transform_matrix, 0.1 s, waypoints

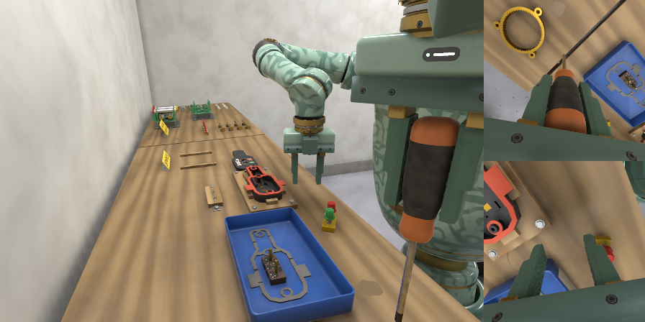R 358 -71 89, 0 -1 -100, -95 31 0, 44. L 445 337 263, -1 0 -100, 53 -85 0, 29. Base. Camera 620 504 375, -17 -92 -35, -98 20 -5
right matrix: -0.309 -0.951 -0.002 0.358 -0.951 0.309 -0.008 -0.071 0.008 0.000 -1.000 0.089; gripper: 0.044
left matrix: 0.849 0.528 -0.008 0.445 0.528 -0.849 -0.001 0.337 -0.007 -0.003 -1.000 0.263; gripper: 0.029
base: 0.000 0.000 0.000

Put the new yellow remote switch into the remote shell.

right matrix: -0.438 -0.899 -0.012 0.345 -0.899 0.438 -0.007 -0.033 0.012 0.008 -1.000 0.087
left matrix: 0.849 0.528 -0.007 0.445 0.528 -0.849 -0.003 0.338 -0.008 -0.002 -1.000 0.264; gripper: 0.000
